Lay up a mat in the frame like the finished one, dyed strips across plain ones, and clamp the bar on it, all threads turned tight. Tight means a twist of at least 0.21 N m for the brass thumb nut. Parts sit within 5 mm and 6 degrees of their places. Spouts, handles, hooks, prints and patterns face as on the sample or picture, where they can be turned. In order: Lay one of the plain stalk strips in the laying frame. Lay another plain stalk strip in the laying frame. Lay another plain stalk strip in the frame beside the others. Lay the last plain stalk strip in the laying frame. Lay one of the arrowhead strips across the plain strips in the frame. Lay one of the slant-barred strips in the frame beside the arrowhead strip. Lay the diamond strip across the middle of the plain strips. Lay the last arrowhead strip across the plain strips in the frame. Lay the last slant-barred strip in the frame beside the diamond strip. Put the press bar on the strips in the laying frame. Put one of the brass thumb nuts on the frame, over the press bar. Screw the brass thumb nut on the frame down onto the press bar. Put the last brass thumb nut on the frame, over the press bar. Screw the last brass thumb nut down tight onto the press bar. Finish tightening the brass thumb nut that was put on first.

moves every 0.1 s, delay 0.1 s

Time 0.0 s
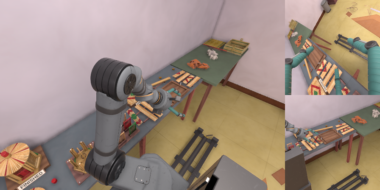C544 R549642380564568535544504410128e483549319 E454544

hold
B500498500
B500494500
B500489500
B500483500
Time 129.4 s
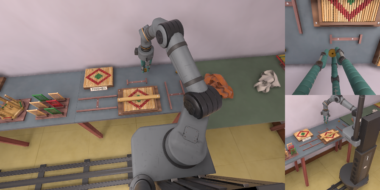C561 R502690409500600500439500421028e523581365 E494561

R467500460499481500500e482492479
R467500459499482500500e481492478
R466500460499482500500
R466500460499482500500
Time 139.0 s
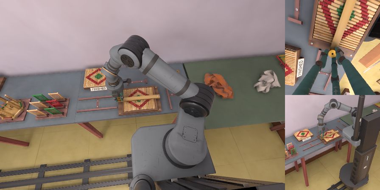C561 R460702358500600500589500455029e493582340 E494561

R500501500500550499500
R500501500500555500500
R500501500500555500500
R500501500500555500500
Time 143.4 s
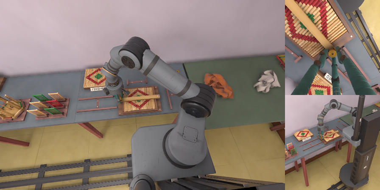C561 R460702358500600500538500407036e493583340 E494561

R500500500500444500500
R500500500500444500500
R500500500500457500500
R500500500500479500500
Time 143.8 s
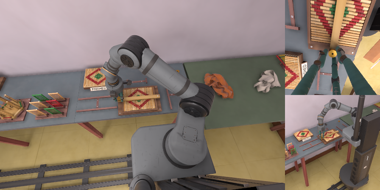C561 R460702359500600500591500459036e492582341 E494561

hold
hold
hold
R500500500500500500490
hold
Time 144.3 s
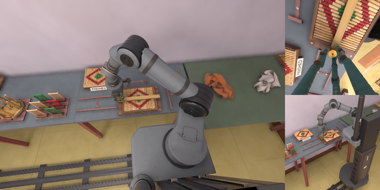C561 R460702358500600500593500464036e492582341 E494561

hold
hold
hold
hold
R500500501500513500500
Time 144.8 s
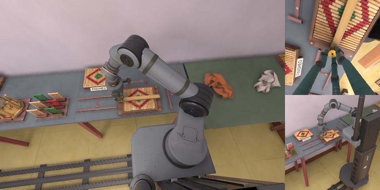C561 R460702358500600500593500464029e492582341 E494561

R500500501500534500500
R500500501500550500500e504503499
R500500501500555500500
R500500501500555500500
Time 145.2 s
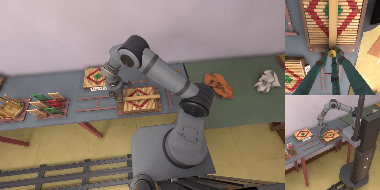C561 R460702358500600500562500422029e493583340 E494561

R500500501500556500500
R500500501500556500500
R500500501500556500500e504505499
R500500501500555500500
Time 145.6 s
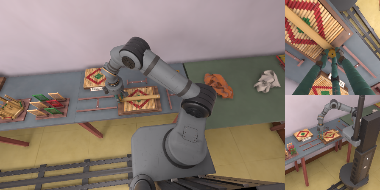C561 R460702358500600500484500401029e494584340 E494561

R500500501500555500500
R500500501500556500500
R500500501500556500500
R500500501500556500500
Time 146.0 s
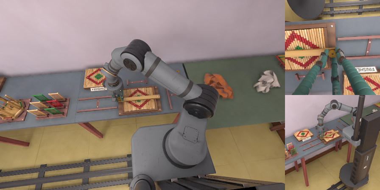C561 R460703358500600500417500445028e495586339 E494561

R501500501500556500500
R501500501500555500500
R501500501500555500500
R501500501500555500500
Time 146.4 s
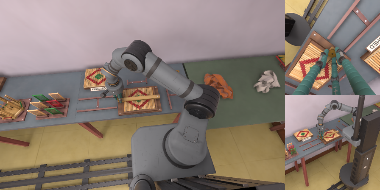C561 R460703358500600500403500524028e496586339 E494561

R501500501500555500500
R501500501500556500500
R501500500500556500500
R500500500500555500500
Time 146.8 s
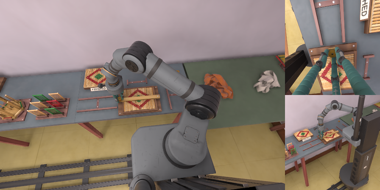C561 R460703359500600500452500588028e496587339 E494561

R500500500500555500500
R500500500500544500507
R500500500500522500500
Re505509497
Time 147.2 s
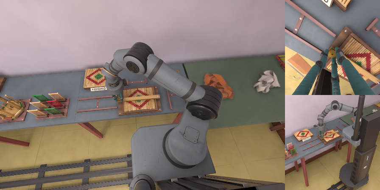C561 R460703359500600500519500598032e497588338 E494561

Re505509497
R501500500500487500500e504504498
R500500500500465500500
R500500500500450499500
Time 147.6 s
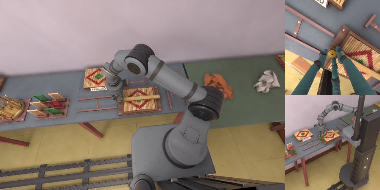C561 R460702359500600500506500600036e498588338 E494561

R500500500500445500500
R500501500500444500500
R501500500500444500500
R500500499500444500500
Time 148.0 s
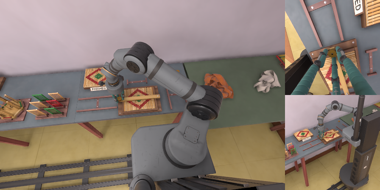C561 R460702359500600500431500573036e496586339 E494561

R500500500500445500500
R499500500500444500500
R500500500500444500500e499499501
R500500500500444500500
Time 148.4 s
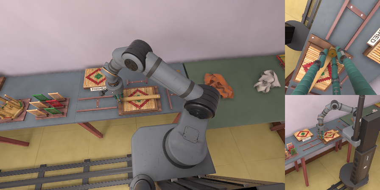C561 R460702358500600500400500498036e495585339 E494561

R500500500500444500500
R500500500500444500500
R500500501500445500500
R500500500500445500500
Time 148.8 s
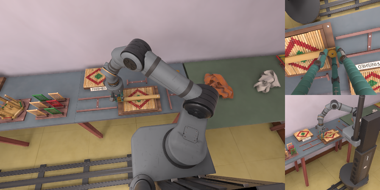C561 R460702359500600500434500425036e494584340 E494561

R500500500500444500500
R500500500500444500500e501501500
R500500500500445500500
R501500500501445500500
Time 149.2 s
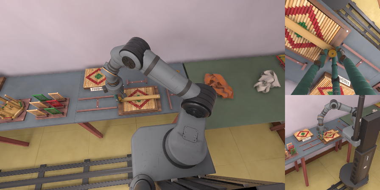C561 R460703359500600500511500401036e494585340 E494561

R500500500501444500500
R499500500500444500500
R500500500500444500500
R500500500500457500500
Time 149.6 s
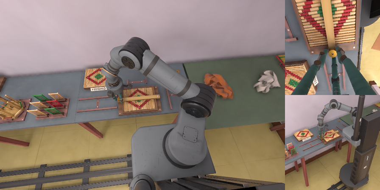C561 R460703359500600500580500440036e493583341 E494561

R500500499500479500500
R500500500
hold
hold
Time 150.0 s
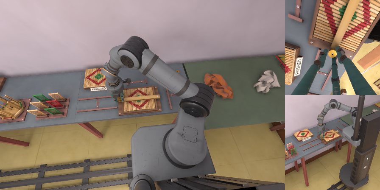C561 R460703358500600500594500466036e492583341 E494561

R500500500500500500491
hold
hold
hold
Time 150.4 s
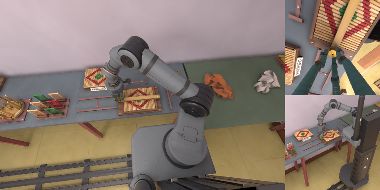C561 R460703358500600500594500466029e492583341 E494561

hold
hold
R500500501500512500500
R500500501500534500500
R500500501500550500500
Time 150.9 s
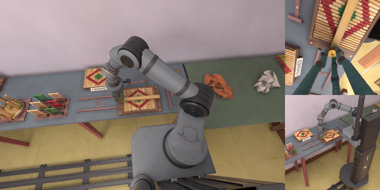C561 R460703358500600500589500454029e492583341 E494561

R500500501500555499500e504503498
R500500501500556499500
R500500501500557500500
R501500501500556500500
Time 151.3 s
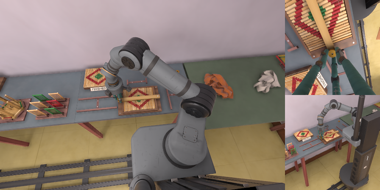C561 R460703358500600500528500404029e493584340 E494561

R501500501500556500500
R501500501500555500500
R501500501500556500500
R501500501500556500500
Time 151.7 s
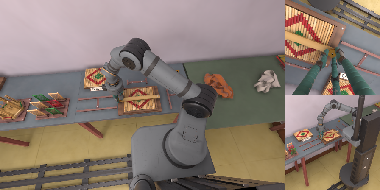C561 R460703358500600500449500414029e494585340 E494561

R501500501500556500500
R501500500500556500500e506505498
R501500500500556500500
R501500500500556500500
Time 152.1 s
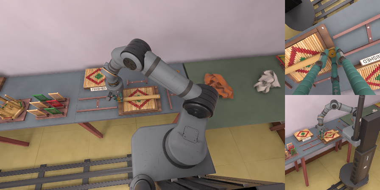C561 R460703358500600500402500480029e496586339 E494561

R500500500500556500500
R500500500500555500500
R500500500500555500500
R500500500500555500500
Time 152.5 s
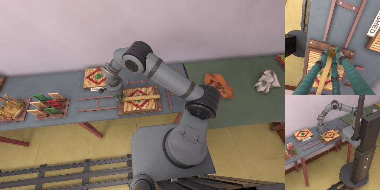C561 R460703359500600500419500558029e496587339 E494561

R500500500500555500500
R500500500499556500500
R500500500499556500500
R500500500500543500507
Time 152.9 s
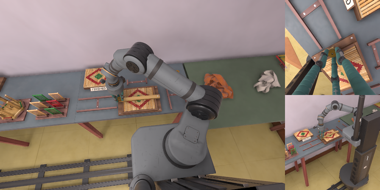C561 R460703359500600500488500599029e497588339 E494561

R500500500500520500500e504506496
R500500500500505500500
hold
R499500500500488500500
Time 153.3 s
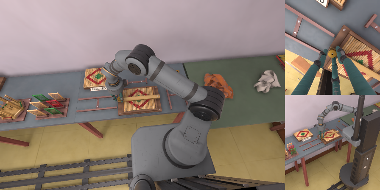C561 R460703359500600500517500599036e498589338 E494561

R499500500500466500500
R500500500500450500500
R501500500500445500500
R500500500500444500500
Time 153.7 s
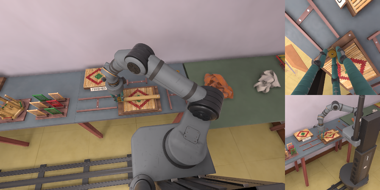C561 R460703358500600500464500593036e497588338 E494561

R500500500500444500500
R500500500500444500500
R500500500500444500500
R500500500500445500500
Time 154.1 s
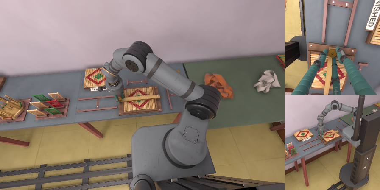C561 R460703359500600500407500536036e495586339 E494561

R501500500500445500500e499500501
R500500500500444500500
R500500500500444500500
R499500500500444500500
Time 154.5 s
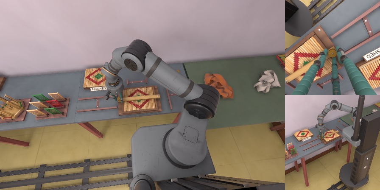C561 R460702358500600500410500456036e494585340 E494561

R500500500500444500500
R500500500500444500500
R501500500500445500500
R500500500500445500500
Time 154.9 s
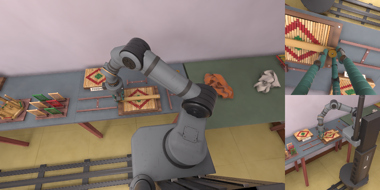C561 R460702359500600500472500404036e493584340 E494561

R500500500500444500500e500499500
R500500500500444500500
R500500500500445500500
R500500500500445500500
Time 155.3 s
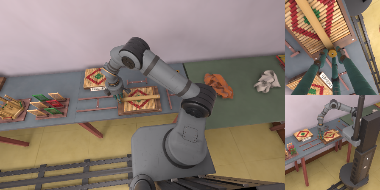C561 R460703358500600500552500415036e493584341 E494561

R499500500500444500500
R500500500500456500500
R500500500500479500500
R500500500500494500500
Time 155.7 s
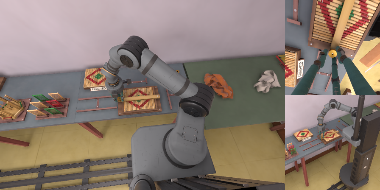C561 R460703359500600500595500467036e492583341 E494561

hold
hold
R500500500500501500490
hold
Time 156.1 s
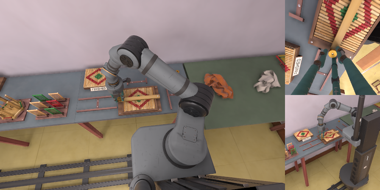C561 R460703359500600500595500469036e492583341 E494561

hold
hold
R501500501500512500500
R501500501500534500500
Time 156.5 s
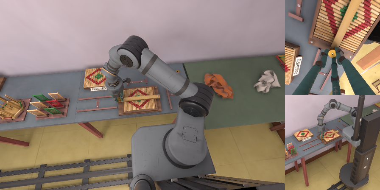C561 R460703358500600500594500467029e492583341 E494561

R501500501500550500500
R501500501500556500500
R501500501500557500500e506504498
R501500500500556499500
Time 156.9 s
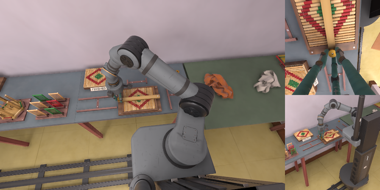C561 R460703358500600500549500413029e493584340 E494561

R501500500500556500500
R501500500500556500500
R501500500500556500500
R500500500499556500500
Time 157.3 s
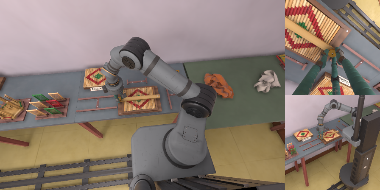C561 R460702359500600500469500405029e494584340 E494561

R500500500499556500500
R500500500500556500500e506506498
R500500500500556500500
R500500500500556500500
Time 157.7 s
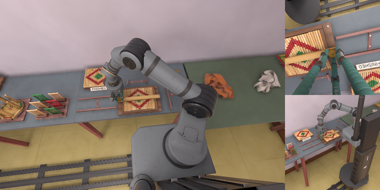C561 R460703358500600500409500459029e495586339 E494561

R500500500500555500500
R500500500500556500500
R500500500500556500500
R500500500500556500500
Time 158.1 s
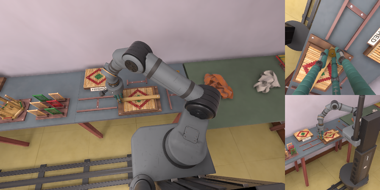C561 R460703358500600500408500540029e496587339 E494561

R500500501500556500500
R500500501500555500500
R500500501500556500500
R500500501500556500500
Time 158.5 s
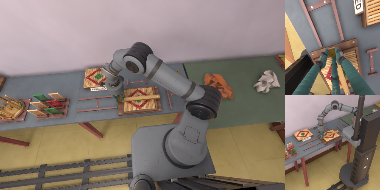C561 R460703358500600500467500594029e497588339 E494561

R500500501500544500507
R500500501500522500500e504505497
hold
hold
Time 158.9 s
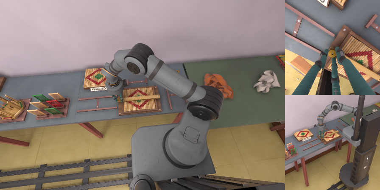C561 R460703359500600500518500598036e498589338 E494561

hold
hold
R500494500
R503488502
